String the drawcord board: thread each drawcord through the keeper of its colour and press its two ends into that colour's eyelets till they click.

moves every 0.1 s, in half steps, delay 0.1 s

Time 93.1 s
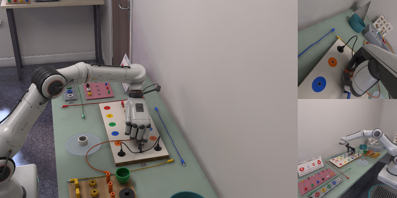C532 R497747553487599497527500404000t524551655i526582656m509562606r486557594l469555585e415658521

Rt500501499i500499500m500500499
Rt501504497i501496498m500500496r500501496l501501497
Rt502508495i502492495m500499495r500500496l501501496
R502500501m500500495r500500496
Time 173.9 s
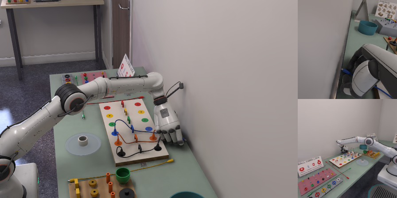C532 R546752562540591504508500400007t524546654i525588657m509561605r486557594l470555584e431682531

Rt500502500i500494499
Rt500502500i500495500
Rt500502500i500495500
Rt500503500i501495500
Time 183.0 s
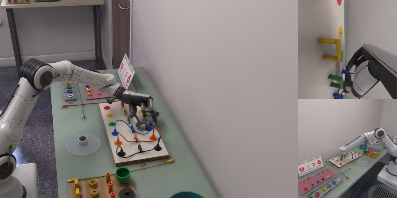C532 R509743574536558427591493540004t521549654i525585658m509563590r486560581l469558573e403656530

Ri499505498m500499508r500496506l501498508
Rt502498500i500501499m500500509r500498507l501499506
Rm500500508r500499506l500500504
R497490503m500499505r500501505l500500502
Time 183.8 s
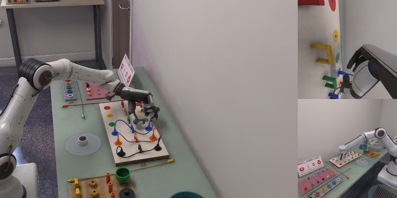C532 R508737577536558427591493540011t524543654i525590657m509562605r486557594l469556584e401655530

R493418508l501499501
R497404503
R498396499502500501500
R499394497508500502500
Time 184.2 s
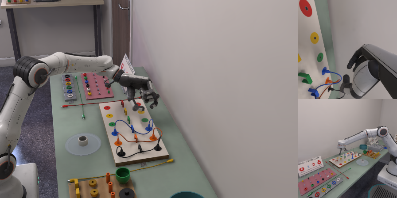C532 R507717579536558427591493540011t524543654i525590657m509562605r486557594l470555585e398651526

R499398496515500507500
R499416496520498508500
R499442496520498508500
R501470496513500504500
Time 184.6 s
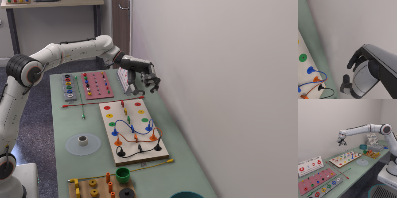C532 R507699579534569436591493540011t524543654i525590657m509562605r486557594l470555585e395647519

R501490498
R499500497500500500500
hold
R499498497
B499506500
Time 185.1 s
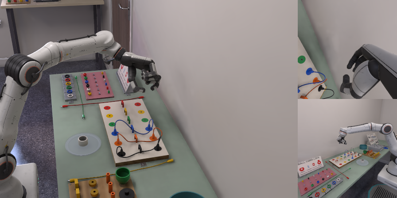C532 R507698579533571438591493540011t524543654i525590657m509562605r486557594l470555585e395646519

B498516500
B496527500
B495537500
B494546500
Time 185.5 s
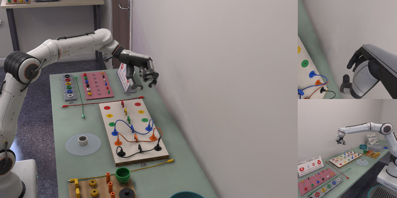C532 R503698587533571438591493540011t524543654i525590657m509562605r486557594l470555585e393646525

B493554499
B492560499
B492562500
B491564500
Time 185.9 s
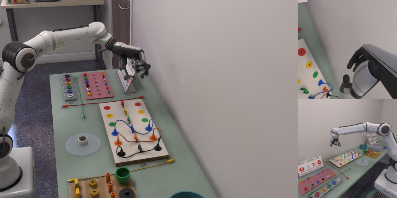C532 R493698609533571438591493540011t524543654i525590657m509562605r486557594l470555585e383646546

B491563500
B492561500
B493555500
B493549499
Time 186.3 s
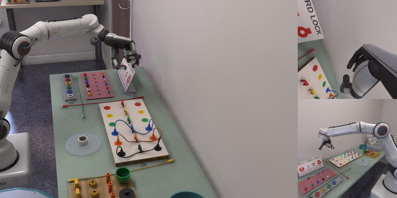C532 R482698635533571437591493540011t524543654i525590657m509562605r486557594l470555585e372646572

B494541499
B496532500
B498521500
B499510500
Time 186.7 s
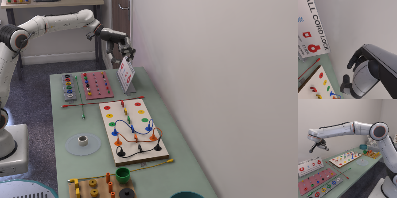C532 R475698650533571437591493540011t524543654i525590657m509562605r486557594l470555585e364646589

hold
hold
hold
hold
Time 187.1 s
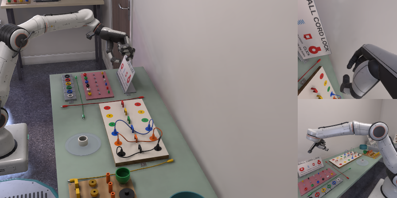C532 R475698651533571437591493540011t524543654i525590657m509562605r486557594l470555585e363646591

R499498498
R500498494
R499498491 B501502500
R499498489 B501504500
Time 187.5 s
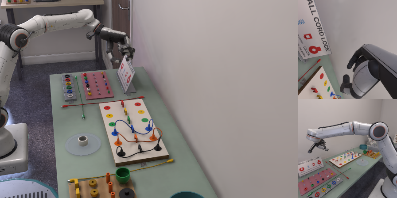C532 R475699650533571437591493540011t524543654i525590657m509562605r486557594l470555585e363646591

R500498487 B501506500
R498496485 B502507500
R498496480 B502507500
R501498477 B502508500
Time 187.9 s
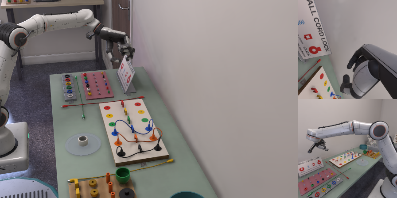C532 R475698651533571437591493540011t524543654i525590657m509562605r486557594l470555585e362645592

R499498475 B502510500
R499498477 B503511500
R499498475 B503512500
R499498470 B504513500
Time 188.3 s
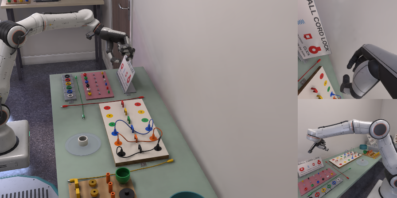C532 R475699651533571437591493540011t524543654i525590657m509562605r486557594l470555585e360643593

R500496466 B504514501
R502498467 B504514501
R500498466 B503515500
R498496466 B504515500
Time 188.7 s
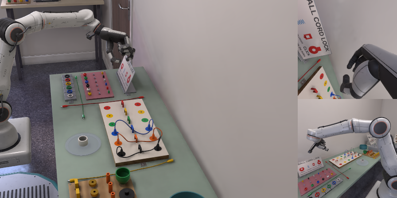C532 R475698651533571438591493540011t524543654i525590657m509562605r486557594l470555585e359641595

R499496464 B504516500
R500498465 B504516500
R500498465 B504516500
R499498464 B504516500
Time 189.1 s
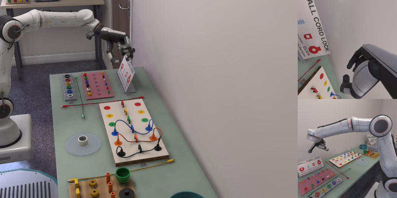C532 R475698651533571438591493540011t524543654i525590657m509562605r486557594l470555585e355639598

R501498463 B504516500
R500498465 B504516500
R500498466 B504515501
R499498468 B504514501
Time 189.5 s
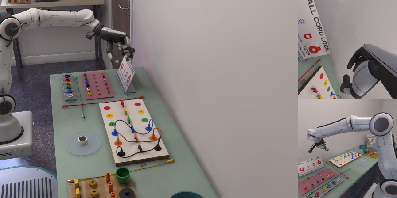C532 R475698651533571438591493540011t524543654i525590657m509562605r486557594l470555585e353637601

R499498468 B504514500
R499498468 B503514500
R501498471 B503513500
R499496475 B503511500
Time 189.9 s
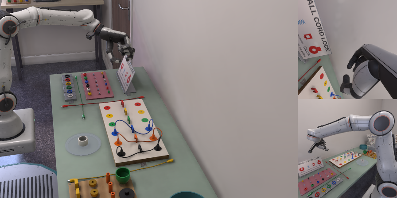C532 R475699651533571438591493540011t524543654i525590657m509562605r486557594l470555585e351637603

R499498475 B503510500
R499500477 B502509500
R500498481 B502508500
R499498483 B502507500
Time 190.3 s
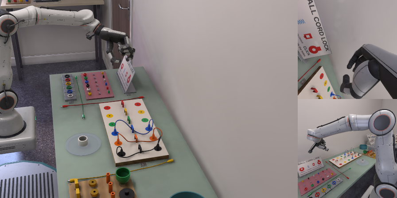C532 R475698650533571438591493540011t524543654i525590657m509562605r486557594l470555585e349636606

R500498487 B502506500
R499498489 B501505500
R499498491 B501503500
hold
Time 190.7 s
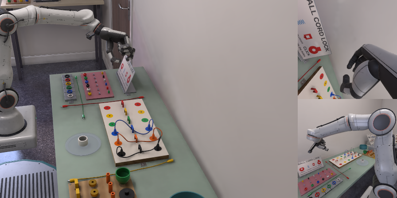C532 R475698651533571437591493540011t524543654i525590657m509562605r486557594l470555585e347636607

hold
hold
hold
R494504494504512501500t500502500i500498500
R491510489506528502500t500505500i500495500
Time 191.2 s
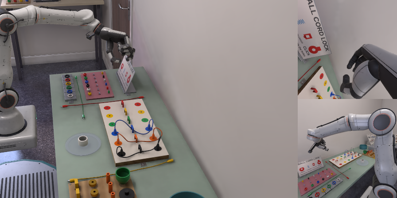C532 R475698650533571438591493540011t524543654i525590657m509562605r486557594l470555585e347636607

R486518483508542502500
R481524480512552502500t501502499i501497499r500500499
R479526479512558502500t502508496i502491495m500500496r500501496l500501497
R480524477512560502500t500498500i500499500m499500500r499500500l501500500
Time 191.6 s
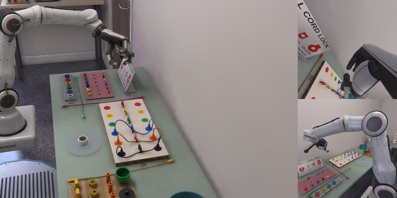C532 R471704646510577437600492506004t525548654i526585656m509562605r486557593l470555584e356638615

R478524476513560500500t500503499i500495499m500500499r500500499l500500499
R477522474511560497500t499497502i499504502m500500503r500500502l500500502
R475518473509560497500l500500501
R475516471510558495500
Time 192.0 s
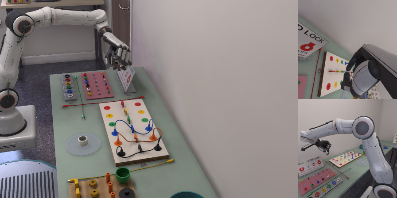C532 R464709642484583447592493460001t525550653i526583655m509562605r486557593l470556584e364642620

R473516471510558495500t500499501i500501501
R472514468509560492500
R470512470507560492500
R470510468507560492500
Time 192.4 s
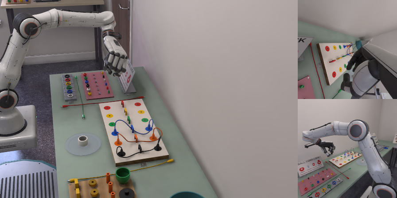C532 R459713638470588463569493428004t524548655i526585657m509562606r486557594l470556585e369644621

R470510468505560491500
R468510467505560491500
R470510470504558489500
R470510470502558488500
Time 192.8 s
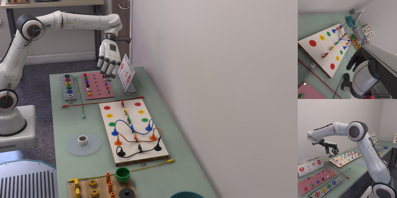C532 R451716632466593486524494403004t524548655i526585657m509562606r486557594l470556585e372645619

R468512467499558489500
R468512467499560489500
R470510470497560489500
R468510469495560490500
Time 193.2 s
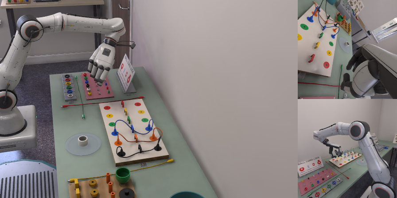C532 R445719627473596501479495402004t524548655i526585657m509562606r486557594l470556585e373644615

R468510469495558490500
R470512470493558489500
R470518470492558491500
R469526472492558491500
